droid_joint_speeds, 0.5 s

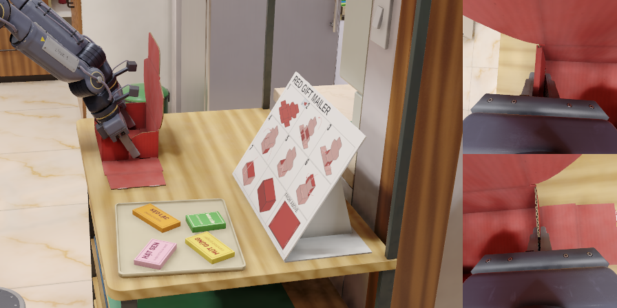R joints -34 37 -22 104 -37 21 44, 554 -103 24, 50 1 -87, 2 -100 0, 3. L joints -38 41 -24 98 -42 32 49, 566 109 30, 48 16 -86, 1 -98 -18, 20. Torso joints 385. Base. Camera 357 -1928 816, 22 89 -40, 97 -23 3

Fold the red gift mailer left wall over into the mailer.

[0.00, 0.00, 0.00, -0.01, 0.00, 0.00, 0.00, 1.00, 0.01, 0.03, -0.01, 0.01, -0.01, -0.04, 0.01, 0.68, -0.001, 0.000, 0.000, 0.000]
